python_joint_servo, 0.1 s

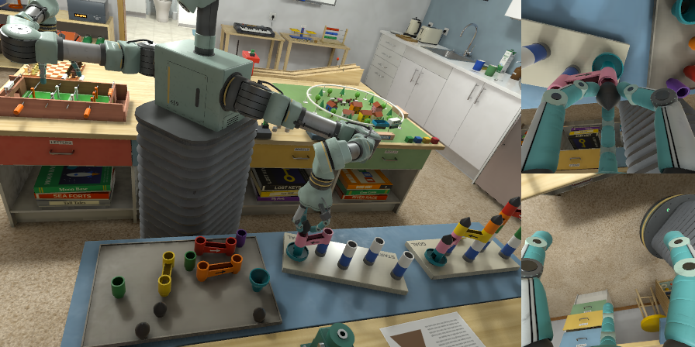R joints 96 25 74 115 36 124 -95, 164 -587 248, 0 0 -100, 0 100 0, 142, tips 0 -82 147, 71 41 147, -71 41 147. L joints 111 120 -102 132 -139 128 -55, 172 520 151, 0 1 -100, 92 -38 0, 25, tips 0 21 146, 17 -11 146, -17 -10 146. Torso joints 329. Base. Camera 906 669 777, -76 -33 -55, -50 85 17
right.servo_j([1.668, 0.430, 1.297, 2.015, 0.634, 2.164, -1.656])
right.gripper.move(0.142)
right.move_thumb(0.000, -0.082, 0.147)
right.move_index(0.071, 0.041, 0.147)
right.move_middle(-0.071, 0.041, 0.147)
left.servo_j([1.938, 2.088, -1.773, 2.297, -2.426, 2.226, -0.964])
left.gripper.move(0.025)
left.move_thumb(0.000, 0.021, 0.146)
left.move_index(0.017, -0.011, 0.146)
left.move_middle(-0.017, -0.010, 0.146)
torso.move(0.329)
base.move(0.000, 0.000, 0.000)

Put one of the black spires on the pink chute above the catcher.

left.servo_j([1.947, 2.097, -1.813, 2.297, -2.432, 2.191, -0.948])
left.gripper.move(0.010)
left.move_thumb(0.000, -0.003, 0.134)
left.move_index(-0.011, 0.006, 0.126)
left.move_middle(0.011, 0.007, 0.127)
